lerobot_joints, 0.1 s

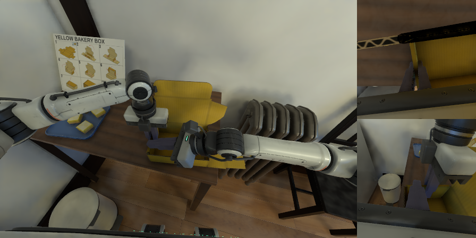R joints 58 36 -84 121 -132 30 14, 381 109 865, 22 86 -46, 97 -24 1, 0. L joints 72 33 -77 106 76 -96 68, 425 117 817, 0 0 -100, -5 -100 0, 9. Torso joints 302. Base. Head 3 49. Camera 146 3 1268, 66 3 -75, 5 -100 0
{"right_j1.pos": 57.7, "right_j2.pos": 36.1, "right_j3.pos": -84.3, "right_j4.pos": 120.9, "right_j5.pos": -132.4, "right_j6.pos": 30.0, "right_j7.pos": 14.2, "right_grip.pos": 0, "left_j1.pos": 71.8, "left_j2.pos": 32.8, "left_j3.pos": -77.4, "left_j4.pos": 106.0, "left_j5.pos": 76.0, "left_j6.pos": -96.5, "left_j7.pos": 67.7, "left_grip.pos": 7, "t1.pos": 301.5, "forward.pos": 0.0, "left.pos": 0.0, "turn_left.pos": 0.0, "pan.pos": 2.9, "tilt.pos": 48.6}

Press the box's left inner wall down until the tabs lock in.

{"right_j1.pos": 59.3, "right_j2.pos": 35.4, "right_j3.pos": -85.9, "right_j4.pos": 120.4, "right_j5.pos": -131.3, "right_j6.pos": 32.4, "right_j7.pos": 15.2, "right_grip.pos": 0, "left_j1.pos": 71.8, "left_j2.pos": 32.7, "left_j3.pos": -77.5, "left_j4.pos": 106.1, "left_j5.pos": 75.9, "left_j6.pos": -96.5, "left_j7.pos": 67.8, "left_grip.pos": 3, "t1.pos": 299.8, "forward.pos": 0.0, "left.pos": 0.0, "turn_left.pos": 0.0, "pan.pos": 3.0, "tilt.pos": 48.6}
